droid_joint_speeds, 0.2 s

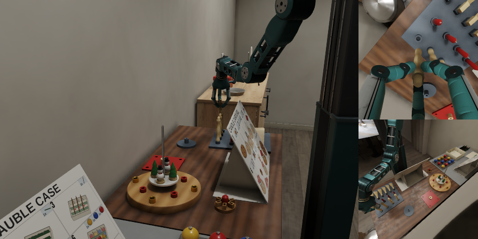R joints 63 34 65 -15 -61 -156, 312 -501 172, 1 -1 -100, -11 99 -1, 10, tips 0 -14 152, 12 7 152, -11 6 151. Torso joints 787. Base. Camera 341 1203 612, 11 -95 -29, -99 -11 -1

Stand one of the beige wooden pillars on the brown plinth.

[-0.44, -0.24, 0.72, -0.18, -0.59, 0.32, 1.00, 0.000, 0.000, 0.000, 0.000, 0.000, 0.000, 0.000, 0.000, 0.000, 0.000, 0.000, 0.000, 0.00]
